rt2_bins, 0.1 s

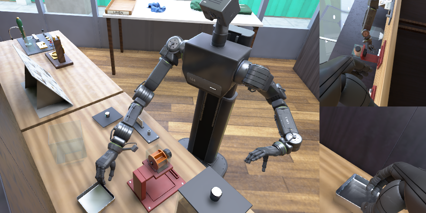R 717 -70 63, 38 28 -88, 92 -8 38, 20, tips 13 23 104, 20 55 105, 5 56 106, -9 34 56, -18 33 50. L 228 374 39, 72 -3 -69, -41 80 -45, 81, tips 13 10 103, 18 -89 104, 3 -90 105, -11 -90 102, -24 -88 86. Camera 998 377 880, -62 -45 -64, -62 78 5

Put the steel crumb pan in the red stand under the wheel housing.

0 129 129 122 128 128 128 192 128 128 128 128 128 128 128 128 128 128 128 128 128 128 128 128 128 128 128 128 128 0 128 128 128 128 128 128 128 128 128 128 128 128 128 128 128
